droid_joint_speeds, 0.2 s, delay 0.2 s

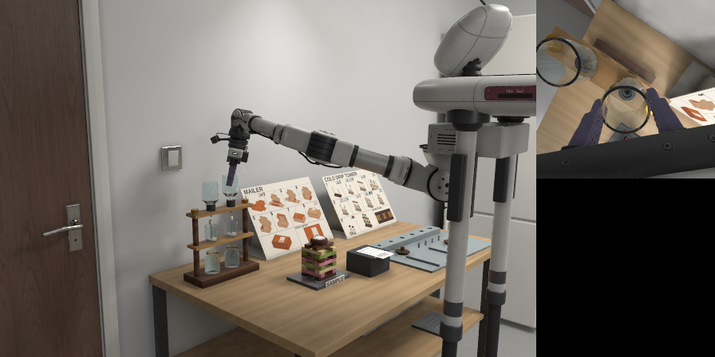R joints -43 106 90 48 87 93 131, 903 242 1118, 15 15 -98, 70 -71 0, 55. Torso joints 681. Base. Camera -399 1370 1419, 69 -70 -17, -71 -70 -1

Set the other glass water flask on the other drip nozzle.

[-0.01, -0.03, 0.01, 0.03, 0.01, -0.03, -0.01, 0.59, 0.000, 0.000, 0.000, 0.00]
